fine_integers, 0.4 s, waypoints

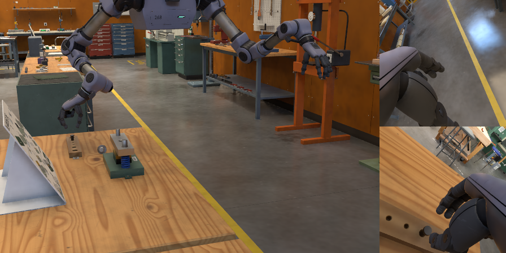R 120 -516 91, -6 -2 -100, -34 -94 4, 33, tips 15 23 124, 23 70 126, 5 72 125, -11 40 66, -27 38 59. L 592 424 292, 0 0 -100, -100 0 0, 96, tips 15 12 123, 26 -105 124, 5 -106 125, -16 -106 122, -40 -102 103. Base. Camera 2068 -1019 571, -85 47 -25, 49 87 -1
12043,-51619,9055,30612,-5348,-921,3302,1499,2284,12387,2252,6990,12551,500,7183,12502,-1132,4026,6605,-2712,3797,5939,59241,42434,29241,22201,-22208,5,9600,1504,1199,12308,2592,-10545,12443,500,-10622,12529,-1612,-10634,12168,-3973,-10204,10318,0,0,0

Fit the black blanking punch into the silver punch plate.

11934,-51712,8344,30771,-6021,-44,3201,1500,2376,12448,2303,7037,12583,500,7016,12513,-1143,4043,6561,-2719,3795,5947,59264,42478,29282,22218,-22224,0,9600,1500,1195,12309,2592,-10541,12444,500,-10617,12531,-1612,-10633,12168,-3972,-10201,10319,-4,-7,0
